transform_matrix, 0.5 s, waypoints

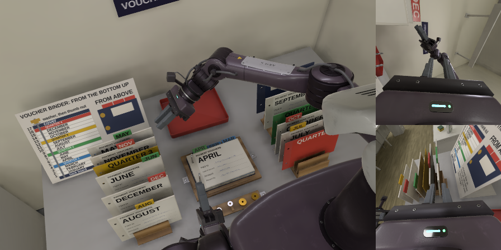R 585 165 258, -10 82 -56, 99 0 -17, 16. L 350 118 216, 82 -9 57, -57 0 82, 25. Base. Camera 6 198 1034, 56 -12 -82, -33 -94 -9
right matrix: 0.135 0.986 -0.100 0.585 0.572 0.005 0.820 0.165 0.809 -0.168 -0.564 0.258; gripper: 0.016
left matrix: 0.073 -0.573 0.816 0.350 0.996 0.002 -0.088 0.118 0.049 0.819 0.571 0.216; gripper: 0.025
base: 0.000 0.000 0.000

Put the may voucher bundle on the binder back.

right matrix: 0.140 0.985 -0.102 0.582 0.569 0.004 0.822 0.201 0.810 -0.173 -0.560 0.234; gripper: 0.000
left matrix: 0.073 -0.574 0.815 0.350 0.996 0.001 -0.088 0.119 0.050 0.819 0.572 0.215
